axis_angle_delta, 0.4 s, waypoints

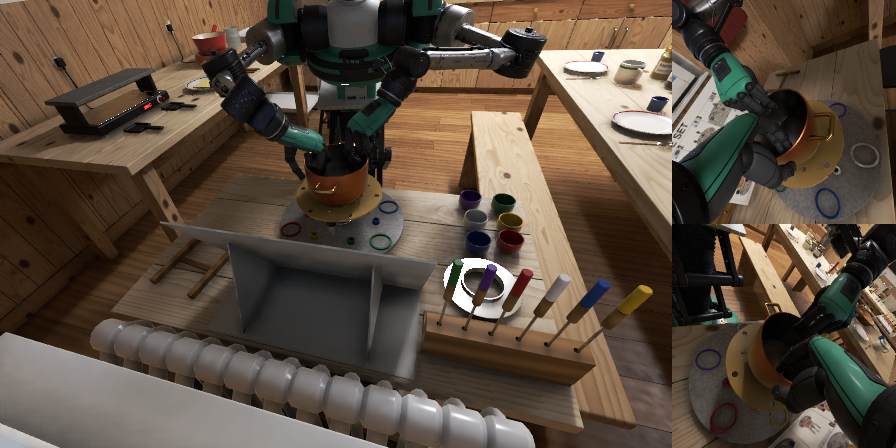R 568 -85 886, -2 -2 -100, -49 87 -1, 18, tips 15 28 123, 22 61 125, 6 61 124, -10 42 59, -22 41 52. L 500 36 889, -1 -2 -100, -49 87 -1, 18, tips 15 -28 124, 23 -60 125, 7 -62 125, -10 -41 59, -22 -41 53. Base. Camera 1156 61 1261, -73 -12 -67, -9 99 -7

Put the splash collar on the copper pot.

right position: 0.0 0.0 1.3; gripper: 2.3; thumb: 0.0 0.0 0.1; index: 0.1 0.3 0.0; middle: 0.0 0.3 0.1; ring: 0.0 -0.1 0.6; little: 0.1 -0.2 0.5
left position: 0.1 0.0 1.3; gripper: 2.3; thumb: 0.0 0.0 0.1; index: 0.1 -0.5 0.0; middle: 0.0 -0.3 0.0; ring: 0.0 0.0 0.5; little: 0.0 0.1 0.5
base: 0.0 0.0 0.0
